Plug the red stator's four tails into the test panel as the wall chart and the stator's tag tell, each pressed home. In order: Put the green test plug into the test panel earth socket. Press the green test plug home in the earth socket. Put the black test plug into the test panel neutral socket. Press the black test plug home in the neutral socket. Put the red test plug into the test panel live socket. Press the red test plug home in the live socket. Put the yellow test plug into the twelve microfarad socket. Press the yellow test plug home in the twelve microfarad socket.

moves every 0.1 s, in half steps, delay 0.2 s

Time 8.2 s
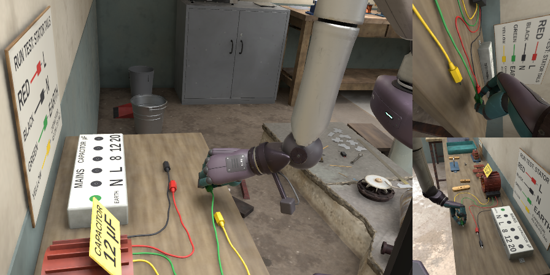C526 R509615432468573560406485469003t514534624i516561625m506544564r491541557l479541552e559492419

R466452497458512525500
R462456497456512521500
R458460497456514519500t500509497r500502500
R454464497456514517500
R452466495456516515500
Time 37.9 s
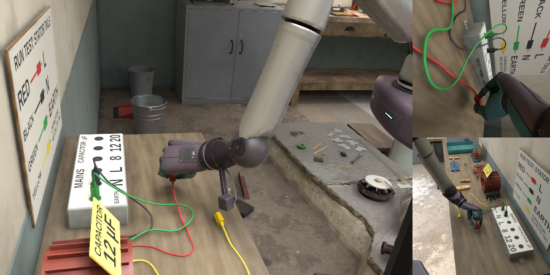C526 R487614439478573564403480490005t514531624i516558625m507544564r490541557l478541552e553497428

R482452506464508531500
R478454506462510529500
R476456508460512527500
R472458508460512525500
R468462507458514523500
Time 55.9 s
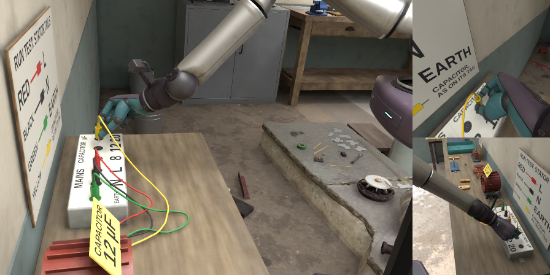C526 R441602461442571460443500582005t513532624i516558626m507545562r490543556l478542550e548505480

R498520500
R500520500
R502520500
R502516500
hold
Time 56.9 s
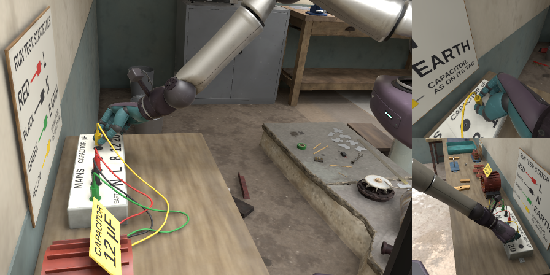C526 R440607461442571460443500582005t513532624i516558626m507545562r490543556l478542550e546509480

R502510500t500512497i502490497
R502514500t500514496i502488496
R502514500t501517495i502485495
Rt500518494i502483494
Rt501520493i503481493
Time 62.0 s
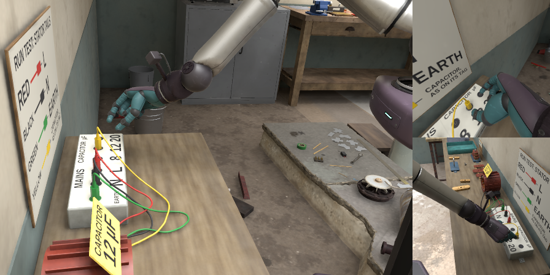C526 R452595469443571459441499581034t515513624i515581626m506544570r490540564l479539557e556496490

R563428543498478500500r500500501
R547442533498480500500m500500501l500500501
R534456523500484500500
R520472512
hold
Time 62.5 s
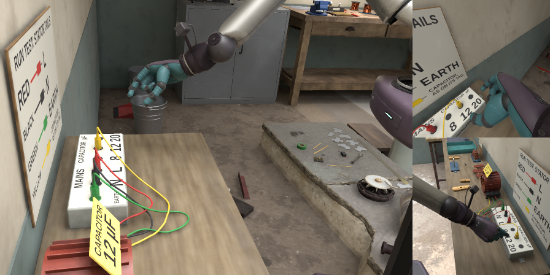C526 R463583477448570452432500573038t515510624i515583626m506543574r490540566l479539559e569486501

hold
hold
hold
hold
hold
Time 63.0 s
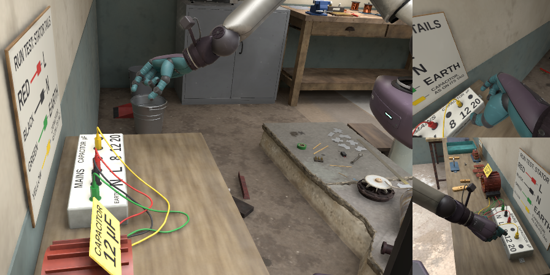C526 R465580478449571450430500571038t515510624i515583626m506544574r490540566l479539559e572484504

hold
hold
hold
hold
hold
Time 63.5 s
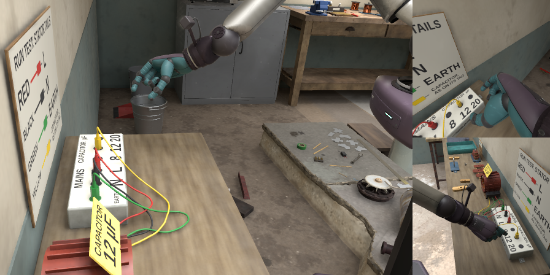C526 R465580478449571450430500571038t515510624i515583626m506544574r490540566l479539559e572484504

done
